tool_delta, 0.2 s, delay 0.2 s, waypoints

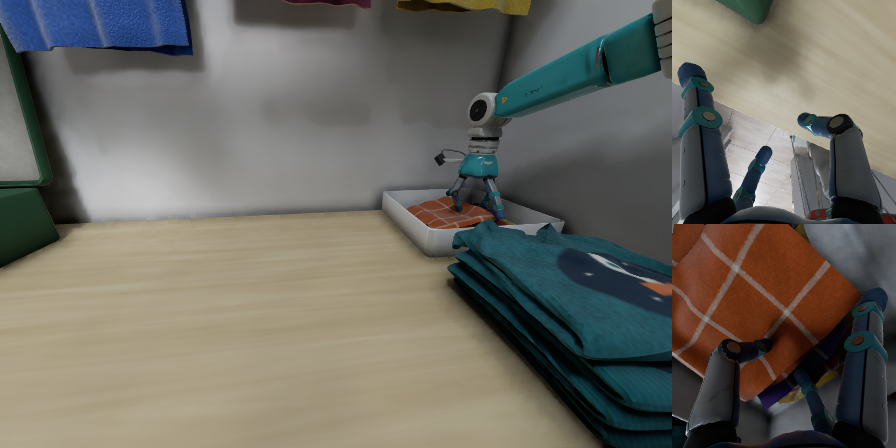R 330 183 564, 0 100 0, 99 0 14, 39, tips 0 -26 123, 93 0 112, 0 26 123, -96 0 109. L -447 31 82, 1 100 0, 17 0 99, 44, tips 0 29 123, 94 0 111, 0 -29 123, -96 0 108. Base. Head -25 22. Camera 1033, 0 38 93, 100 0 0

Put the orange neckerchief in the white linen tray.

R500503499500500501499t500500500i502500498m500500500r500500500 L500501500500500500499i502500498m500500500r500500500 B500500500
